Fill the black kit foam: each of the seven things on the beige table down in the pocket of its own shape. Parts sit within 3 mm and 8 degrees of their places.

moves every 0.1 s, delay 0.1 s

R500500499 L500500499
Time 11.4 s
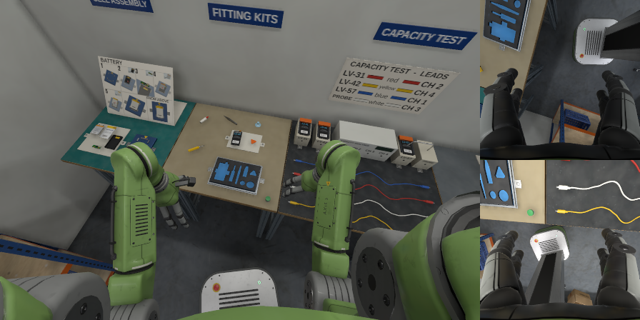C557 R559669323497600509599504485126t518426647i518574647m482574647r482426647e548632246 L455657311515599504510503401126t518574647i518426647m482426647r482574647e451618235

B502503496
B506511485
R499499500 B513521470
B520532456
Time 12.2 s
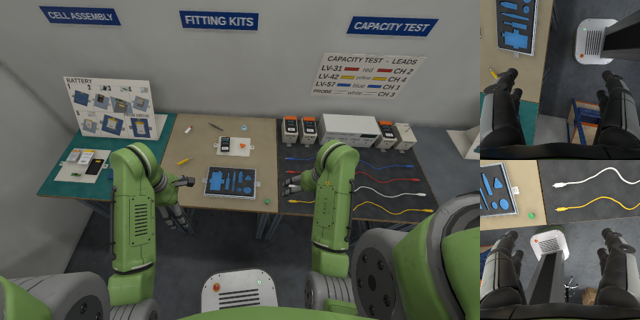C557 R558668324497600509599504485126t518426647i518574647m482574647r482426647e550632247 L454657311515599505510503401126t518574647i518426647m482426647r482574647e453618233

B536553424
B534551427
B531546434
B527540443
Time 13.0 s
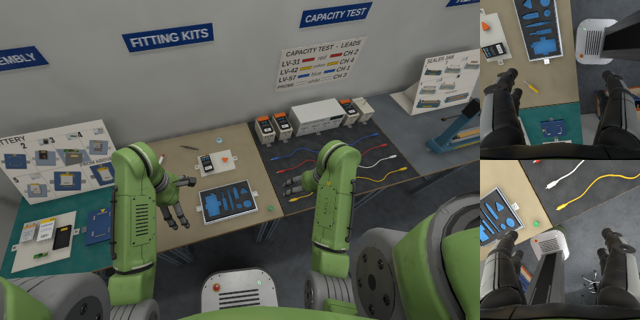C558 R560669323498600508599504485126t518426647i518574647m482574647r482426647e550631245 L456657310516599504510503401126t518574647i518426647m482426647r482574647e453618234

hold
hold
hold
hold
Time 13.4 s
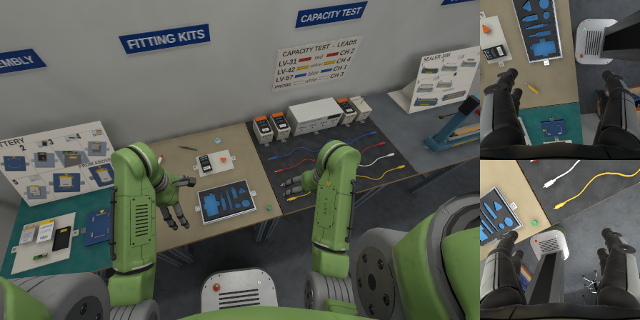C557 R558669324497600509599504485126t518426647i518574647m482574647r482426647e547632247 L454656311515599505510503401126t518574647i518426647m482426647r482574647e450618235

hold
hold
hold
hold
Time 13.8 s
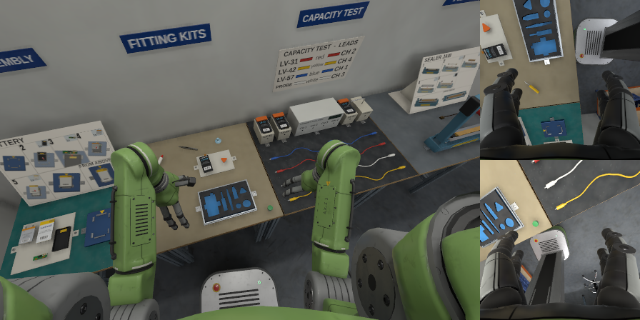C558 R559669323497600508599504485126t518426647i518574647m482574647r482426647e549632246 L455657311515599504510503401126t518574647i518426647m482426647r482574647e451618234

hold
hold
hold
hold
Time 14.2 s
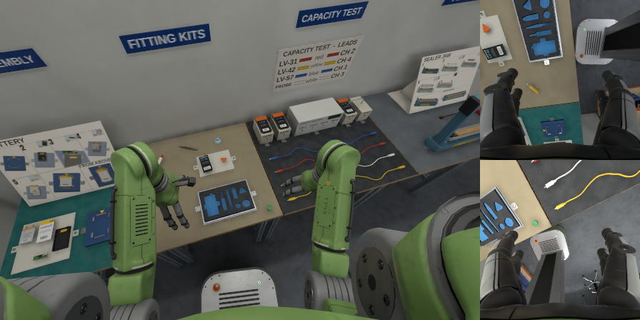C557 R559669323497600508599504485126t518426647i518574647m482574647r482426647e548632247 L454656311515599504510503401126t518574647i518426647m482426647r482574647e450618235

hold
hold
hold
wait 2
L501503504500503499500t500499500i500501500m500501500r500499500
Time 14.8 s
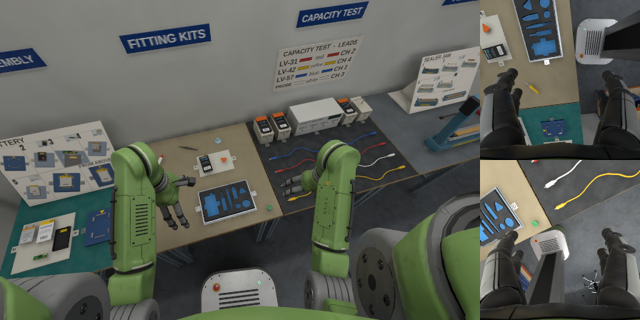C557 R559669323497600508599504485126t518426647i518574647m482574647r482426647e548632247 L455657311515599504510503401126t518574647i518426647m482426647r482574647e451618235

R500499501 L501507510500506499500t500493500i500507500m500507500r500493500e499508513
R499500502e500497501 L501510514500512498500t500488500i500512500m500512500r500488500
R499500502e500494500 L501511516500519496500t500489500i500511500m500511500r500489500
R500499502 L501512517500527495500t500491500i500511500m500511500r500489500
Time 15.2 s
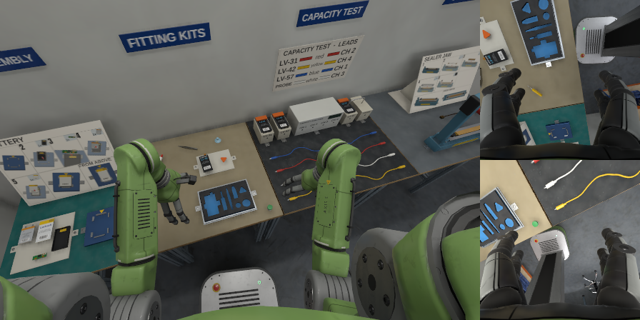C557 R559668324497600509599504485126t518426647i518574647m482574647r482426647e548631247 L455658314516599503504503400122t518569647i518431647m482431647r482569647e450619239

R500500502 L501514518499532494500t500494500i500511500m500511500r500489500
R500500503 L501513518498535494500t500495500i500511500m500511500r500489500
R499500504 L500512518497535494500t500495500i500511500m500511500r500489500
R499500504 L499512518497536494500t500493500i500511497m500511497r500489497
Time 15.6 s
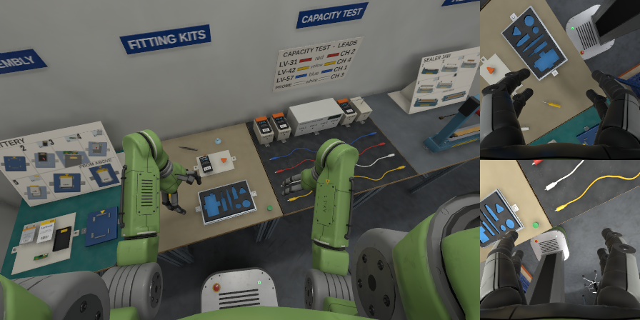C557 R559669325497600508599504485126t518426647i518574647m482574647r482426647e548631248 L456665322524597491458502409093t518557647i518447647m482447647r482553647e449617252

R499499505 L499511517496537495500t500492499i500510494m500510494r500490494
R500499505 L499511516496537496500t500492499i500505496m500505496r500495496
R500499505 L499510516495537496500t500491497i500502497m500502497r500498497
R499499505 L500510516494537497500t500497499i500504499m500504499r500496499
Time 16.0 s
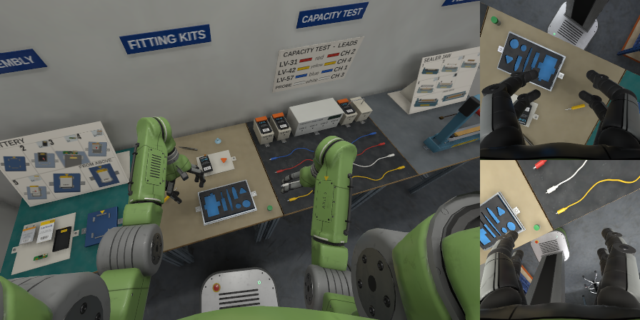C557 R559669327497600508599504485126t518426647i518574647m482574647r482426647e549631250 L455670329521594472418502443072t518548646i518460642m482460642r482540642e448610269

R499499506 L500509516494537498500t500489500i500518496m500518496r500482496e508488542
R499499507e501501505 L499510516494537499500t500497499i500502500m500502500r500498500e511495539
R499500506e501498504 L499510517494537500500t500489498i500510498m500510498r500490498e513500535
R499499505 L500509517495536501500t500503497i500490501m500490501r500510501
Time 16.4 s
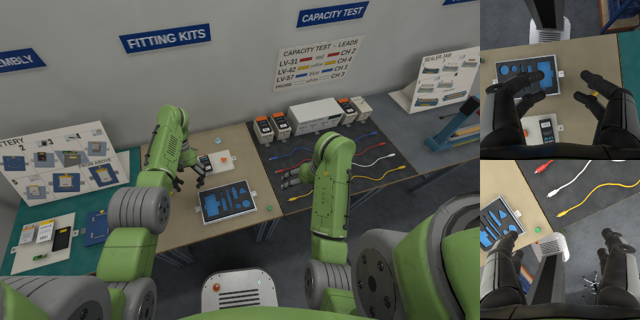C558 R558668330497600508599504485126t518426647i518574647m482574647r482426647e549630252 L455674335505589455400502493052t518538645i518470640m482470640r482530640e451604287

R500499505 L501509517495537502500t500503497
R500499505 L501509517495537503500
R500500504 L502509517495537503500
R499500503 L502510517496537504500
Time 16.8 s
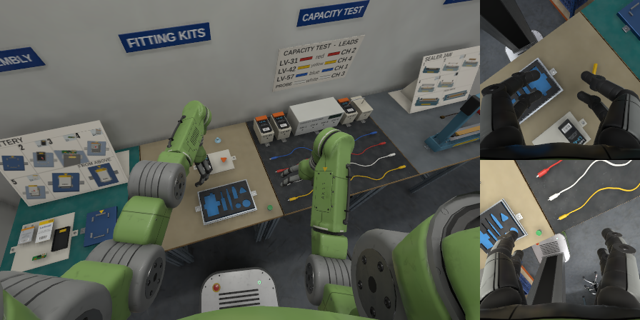C558 R558668333497600508599504485126t518426647i518574647m482574647r482426647e550629254 L454678343477584451410502544062t518539641i518461641m482461641r482539641e459601300

R499499503 L502510517497537505500
R499499503 L502511517497537506500
R499499503 L503511517498537506500
R499499502 L503511517499537506500
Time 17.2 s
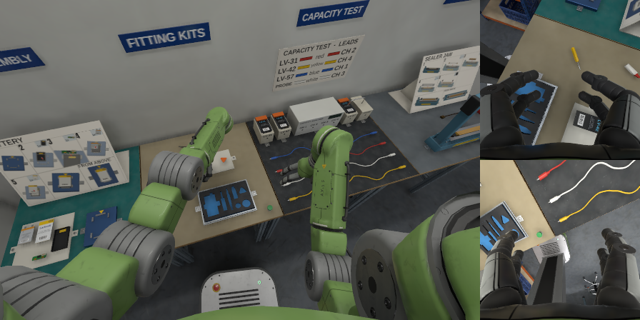C558 R558668335497600508599504485126t518426647i518574647m482574647r482426647e549629256 L454682350449578465445502584063t518540641i518460641m482460641r482540641e468601304

R499499502 L503512516500538506500
R499499502 L503512516500538506500
R499499501 L503512515501537507500
R499499501 L503513516503537507500
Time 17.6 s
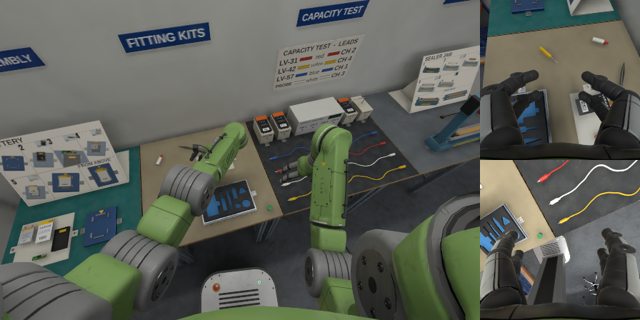C558 R557668336497600508599504485126t518426647i518574647m482574647r482426647e550629258 L455686359431573496496502600063t518540641i518460641m482460641r482540641e472608296

R499499501 L503514516503538506500
R498499501 L502514517504538505500
L502515518505538505500
R499499500 L502516518506537505500
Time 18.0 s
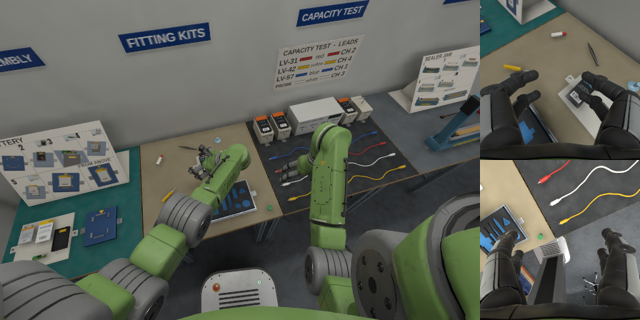C558 R557668337497600508599504485126t518426647i518574647m482574647r482426647e550629259 L457692368433566535548502588063t518540641i518460641m482460641r482540641e470617282

L502517518506536504500
R500499501 L502518517506533503500
L502517516506529501500
L502516513505521500500
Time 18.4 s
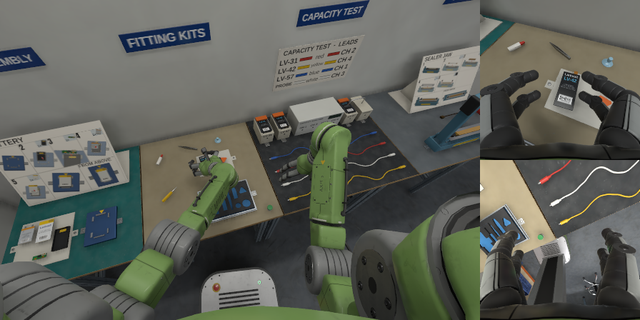C557 R557668337497600508599504485126t518426647i518574647m482574647r482426647e550629259 L458698376452559565581502559064t518540641i518460641m482460641r482540641e463626271

L501514510504513499500
R499500500 L500511506502506499500
L500508503
L500505501
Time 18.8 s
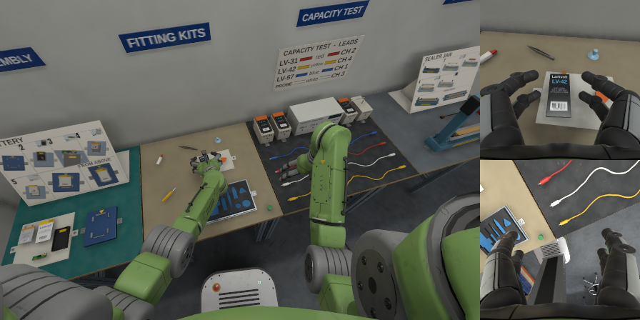C557 R557668338497600508599504485126t518426647i518574647m482574647r482426647e550629260 L460705382470555578594501535063t518540641i518460641m482460641r482540641e460629271

L499502500
L499500499
hold
hold
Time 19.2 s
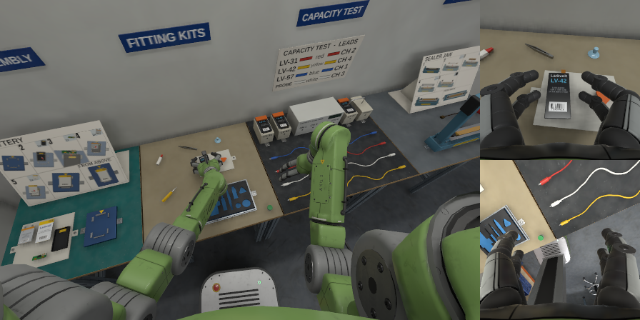C557 R557668338497600508599504485126t518426647i518574647m482574647r482426647e550629260 L460707383471555578594500535063t518540641i518460641m482460641r482540641e460630272

hold
R500499499
R499499498 L499499498
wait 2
L499499499
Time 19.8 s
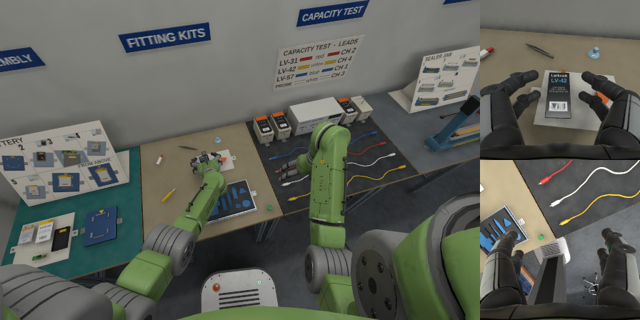C558 R557668338497600508599504485126t518426647i518574647m482574647r482426647e550629259 L460706383471555578594500535063t518540641i518460641m482460641r482540641e460630271

R500499499
hold
L498502502501501500500
L496505504
L497507504
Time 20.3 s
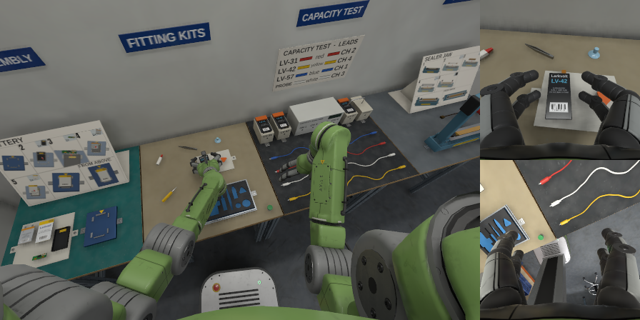C557 R557668338497600508599504485126t518426647i518574647m482574647r482426647e550629259 L459707383471554579594500535063t518540641i518460641m482460641r482540641e460630272

L498507502
L499505500
L500503499
hold
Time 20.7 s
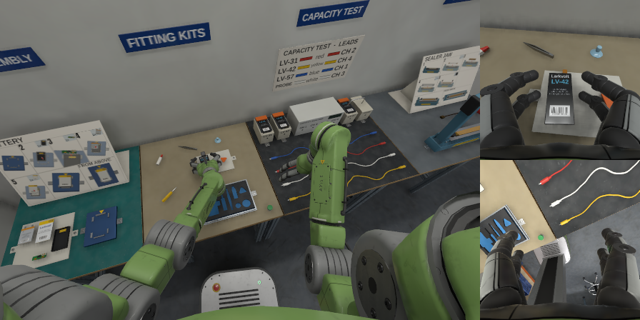C558 R557668338497600508599504485126t518426647i518574647m482574647r482426647e550629259 L459710384471554579594500534063t518540641i518460641m482460641r482540641e460631274

L500500499
hold
hold
Lm500506503r500494503
hold
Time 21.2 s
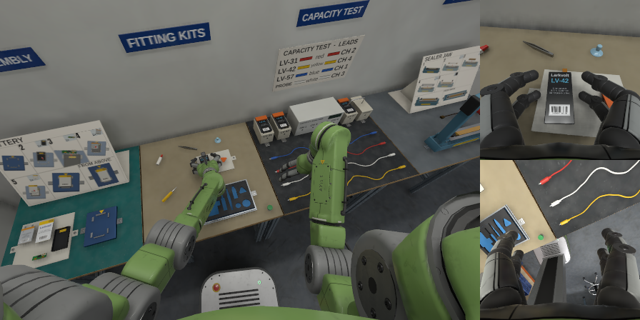C557 R557668338497600508599504485126t518426647i518574647m482574647r482426647e550629259 L459710384471554579594500534063t518540641i518460641m482460641r482540641e460631274

Lm500507503r500493503
Lm500507503r500493503
Lm500507503r500493503
Lm500508502r500492502
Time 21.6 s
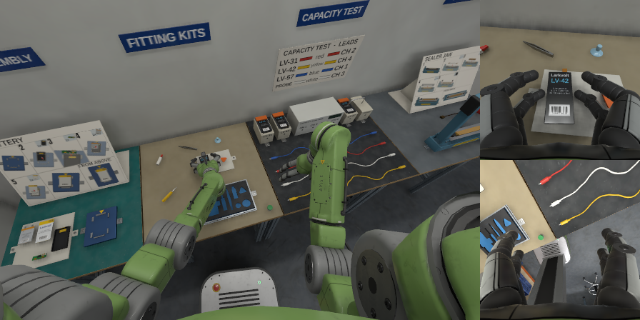C557 R557668338497600508599504485126t518426647i518574647m482574647r482426647e550629259 L459710384471554579594500534063t518540641i518460641m482467645r482533645e460631274

Lm500507501r500493501
Lm500509500r500491500
Lm500513499r500487499
Lm500514497r500486497
Lm500516496r500484496
Lm500517496r500483496
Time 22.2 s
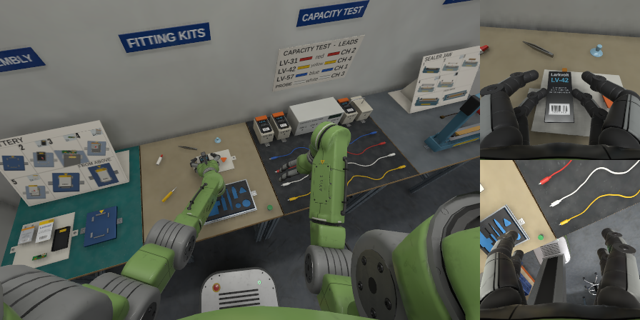C557 R557668338497600508599504485126t518426647i518574647m482574647r482426647e550629259 L459710385471554579594500534064t518540641i518460641m482471648r482528648e460631274

L499499499
L499494499
L500487497
L502481488
L504480476500501500500
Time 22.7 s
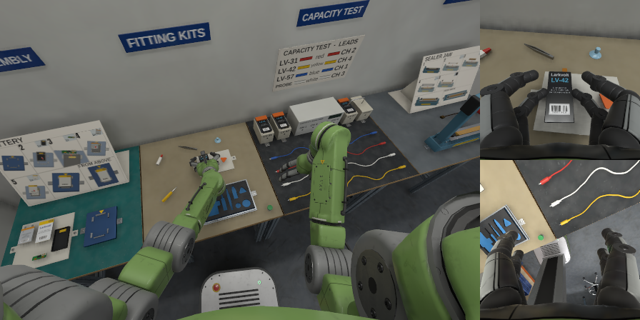C558 R557668338497600508599504485126t518426647i518574647m482574647r482426647e550629259 L459708384471554579594500534064t518540641i518460641m482472648r482528648e460630273

L507482462
L509486451500501501500
L511491443500502501500
L512494440501502500500
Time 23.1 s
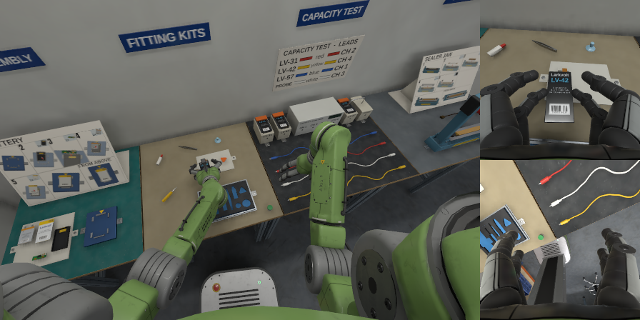C557 R557668338497600508599504485126t518426647i518574647m482574647r482426647e550629259 L462701367473555579595500533064t518540641i518460641m482472648r482528648e457629257

L512498440501502500500
L511502442500502500500
L509505450500502501500
L507507459
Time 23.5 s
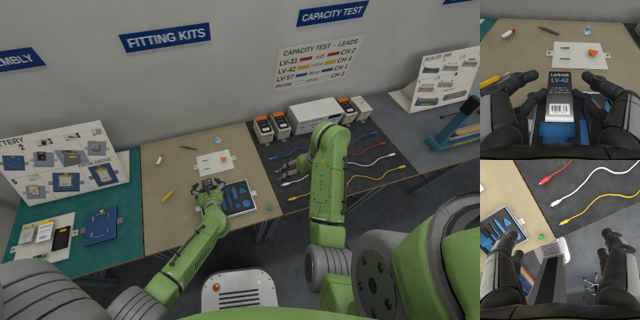C557 R557668338497600508599504485126t518426647i518574647m482574647r482426647e550629260 L467700343475555580596500529064t518540641i518460641m482472648r482528648e449627238

L505510470
L504511480
L502510489
L501508495
